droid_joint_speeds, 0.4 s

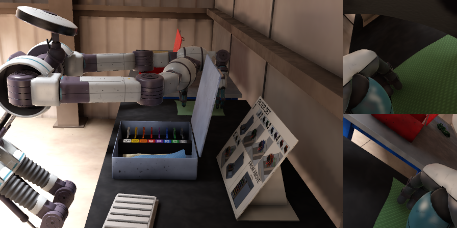R joints 123 -4 -87 64 103 -58 -27, 747 369 889, 0 -1 -100, 0 100 -1, 72, tips 22 12 153, 30 104 155, 6 104 154. L joints 122 31 -80 29 118 -94 -91, 938 367 884, -1 1 -100, 1 100 1, 72, tips 21 -12 153, 30 -104 155, 6 -104 154. Torso joints 307. Base. Camera 593 -1654 1535, 4 94 -34, 100 -3 3

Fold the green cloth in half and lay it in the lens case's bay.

[-0.04, 0.00, -0.01, 0.01, -0.02, 0.02, -0.03, 0.39, 0.000, 0.000, 0.000, 0.000, 0.000, 0.000, 0.000, 0.000, 0.000, 0.00, 0.04, -0.14, 0.08, 0.12, 0.07, 0.00, 0.40, 0.000, 0.000, 0.000, 0.000, 0.000, 0.000, 0.000, 0.000, 0.000, 0.001, 0.000, 0.000, 0.000]
